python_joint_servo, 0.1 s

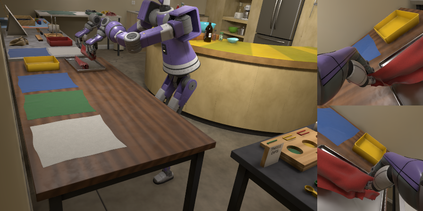R joints 40 47 4 108 46 -87 9, 499 -377 997, 0 0 -100, 100 1 0, 0, tips 15 37 126, 24 48 125, 7 49 126, -10 43 56. L joints 89 -4 -76 87 29 -100 79, 492 -151 996, 0 1 -100, -100 -2 0, 0, tips 14 -37 125, 24 -49 125, 6 -51 126, -11 -43 55. Torso joints 472. Base. Camera 953 1445 1409, -48 -77 -41, -86 50 8
right.servo_j([0.691, 0.826, 0.070, 1.879, 0.809, -1.515, 0.165])
right.gripper.move(0.000)
right.move_thumb(0.015, 0.037, 0.126)
right.move_index(0.024, 0.048, 0.125)
right.move_middle(0.007, 0.049, 0.126)
right.move_ring(-0.010, 0.043, 0.056)
left.servo_j([1.562, -0.078, -1.322, 1.519, 0.512, -1.739, 1.380])
left.gripper.move(0.000)
left.move_thumb(0.014, -0.037, 0.125)
left.move_index(0.024, -0.049, 0.125)
left.move_middle(0.006, -0.051, 0.126)
left.move_ring(-0.011, -0.043, 0.055)
torso.move(0.472)
base.move(0.000, 0.000, 0.000)

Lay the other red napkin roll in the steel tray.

right.servo_j([0.684, 0.848, 0.103, 1.784, 0.842, -1.461, 0.078])
right.move_thumb(0.017, 0.057, 0.119)
right.move_index(0.021, 0.040, 0.122)
right.move_middle(0.006, 0.039, 0.122)
right.move_ring(-0.010, 0.042, 0.056)
left.servo_j([1.639, -0.161, -1.416, 1.376, 0.590, -1.643, 1.440])
left.move_thumb(0.017, -0.054, 0.119)
left.move_index(0.021, -0.040, 0.122)
left.move_middle(0.005, -0.044, 0.122)
left.move_ring(-0.011, -0.043, 0.056)
